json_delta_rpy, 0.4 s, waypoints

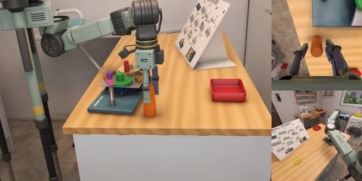R 484 -571 75, 0 0 -100, 48 88 0, 56. Base. Camera 253 -1434 473, 20 90 -40, 97 -24 -6

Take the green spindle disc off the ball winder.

{"arm": {"position": {"x": -10.2, "y": 27.5, "z": 72.1}, "grip": 0.35}}
